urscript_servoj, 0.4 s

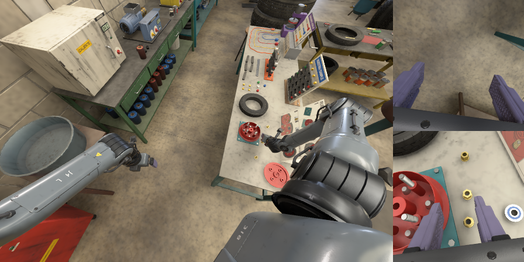R joints -16 79 -71 84 20 -44 -35, 124 -709 90, 25 -64 -73, -93 -36 0, 46. L joints 103 2 -130 85 -49 17 -50, 500 16 304, 0 -4 -100, -71 -71 3, 94. Torso joints 648. Base. Camera 205 -46 962, 33 -34 -88, -72 -69 0
servoj([-0.2721, 1.3783, -1.2338, 1.4748, 0.3467, -0.7599, -0.6049]) # right
rq_move(131) # right
servoj([1.8045, 0.0378, -2.2761, 1.4854, -0.8523, 0.2918, -0.8803]) # left
rq_move(0) # left
set_torso([0.648])
set_base([0.000, 0.000, 0.0000])

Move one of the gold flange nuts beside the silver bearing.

servoj([-0.2812, 1.3085, -1.2746, 1.3864, 0.4743, -0.7278, -0.7033]) # right
set_base([0.000, 0.000, 0.0001])
